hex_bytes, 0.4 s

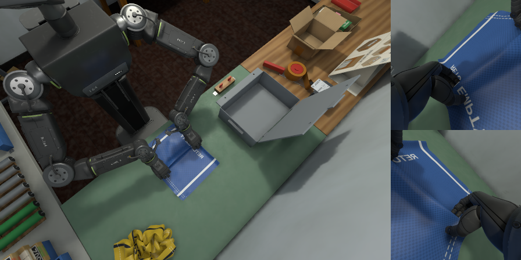R -155 937 140, 1 100 0, 70 -1 -71, 29, tips 12 14 105, 18 55 106, 3 56 105, -11 54 102, -23 57 92. L -23 938 267, 0 100 -1, -70 1 71, 25, tips 12 -17 105, 18 -55 105, 3 -55 105, -10 -54 102, -23 -57 92. Base. Camera 951, 0 94 35, 100 1 0

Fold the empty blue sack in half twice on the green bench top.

80280A803800800800FFF8299847677F273E7B480D7987D78007D28017FE7C58008037FB8058117E8801FFF8276C77837F38B47BB8008567DC80083E8017FE855801800800800
